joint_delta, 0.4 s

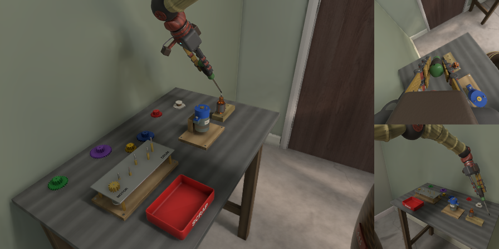R joints 27 50 25 41 -37 72 121, 656 -490 193, -31 -49 -81, -75 65 -10, 32. Torso joints 260. Camera 440 419 550, 26 -80 -55, -96 -29 -3

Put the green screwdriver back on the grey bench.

R499523516495492469539468
